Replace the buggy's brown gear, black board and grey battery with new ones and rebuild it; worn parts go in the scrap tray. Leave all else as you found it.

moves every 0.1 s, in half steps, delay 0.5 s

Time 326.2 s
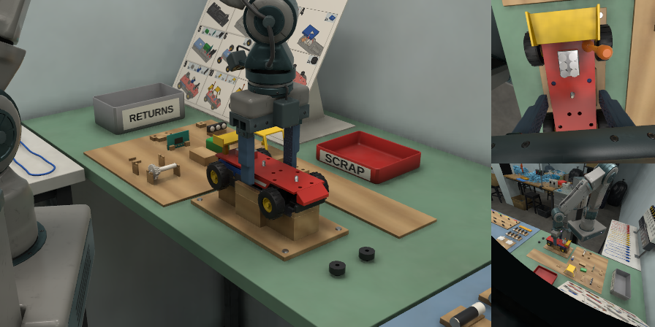C523 R507601483500600500578500563070e439486485

R500496500
R500486500
R500472500
R504460501
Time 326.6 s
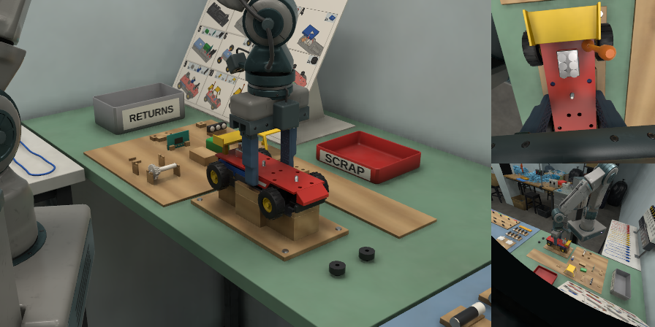C523 R507601483500600500578500563057e439486485

R509454506
R534466518
R564482532
R588508543
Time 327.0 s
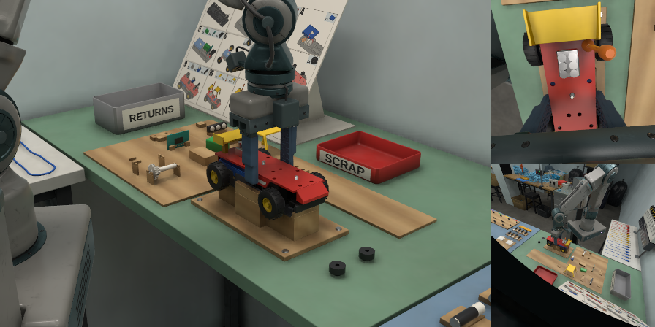C523 R507600483500600500578500563057e439486485

R598526550
R598546550e581574557
R591560545
R573576536
